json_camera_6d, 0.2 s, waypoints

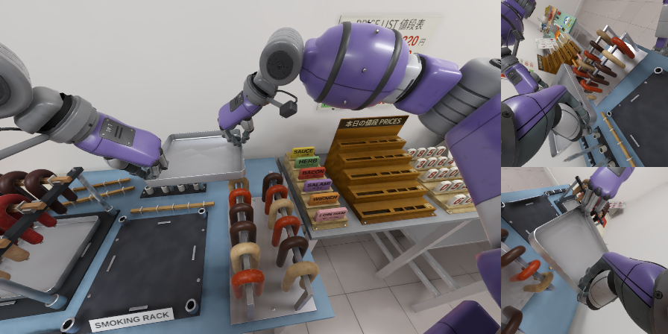R -27 -73 454, 11 42 90, -99 14 6, 0, tips 16 40 123, 24 53 125, 7 53 124, -10 43 56. L -218 13 349, -30 43 85, -95 -3 -32, 0, tips 15 -41 124, 24 -54 125, 6 -54 125, -10 -42 56. Base. Camera 1309, 0 -76 -64
{"right": {"position": [-0.027, -0.073, 0.454], "rotation": [0.101, 0.897, -0.430, -0.989, 0.139, 0.058], "gripper": 0.000, "thumb": [0.016, 0.040, 0.123], "index": [0.024, 0.053, 0.125], "middle": [0.007, 0.053, 0.124], "ring": [-0.010, 0.043, 0.056]}, "left": {"position": [-0.218, 0.013, 0.349], "rotation": [0.108, 0.901, -0.420, -0.947, -0.035, -0.318], "gripper": 0.000, "thumb": [0.015, -0.041, 0.124], "index": [0.024, -0.054, 0.125], "middle": [0.006, -0.054, 0.125], "ring": [-0.010, -0.042, 0.056]}, "base": [0.000, 0.000, 0.000]}

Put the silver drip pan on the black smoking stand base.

{"right": {"position": [-0.056, -0.031, 0.443], "rotation": [0.106, 0.896, -0.431, -0.988, 0.143, 0.054], "gripper": 0.000, "thumb": [0.017, 0.057, 0.116], "index": [0.021, 0.044, 0.121], "middle": [0.006, 0.045, 0.120], "ring": [-0.010, 0.042, 0.056]}, "left": {"position": [-0.248, 0.056, 0.338], "rotation": [0.116, 0.897, -0.427, -0.945, -0.033, -0.324], "gripper": 0.000, "thumb": [0.017, -0.060, 0.116], "index": [0.021, -0.044, 0.121], "middle": [0.006, -0.046, 0.121], "ring": [-0.010, -0.042, 0.057]}, "base": [0.000, 0.000, 0.000]}
